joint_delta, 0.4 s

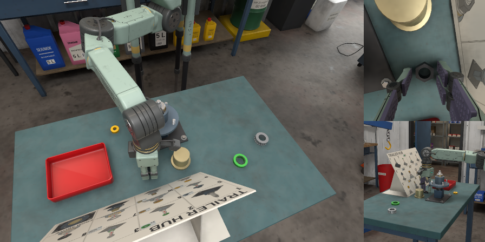R joints 46 103 -91 71 -77 93 -63, 833 -104 25, 0 0 -100, 100 -3 0, 42. Torso joints 607. Base. Camera 1107 -88 642, -57 14 -81, 15 99 7

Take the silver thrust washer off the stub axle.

R496561541459540567480509 B500500500
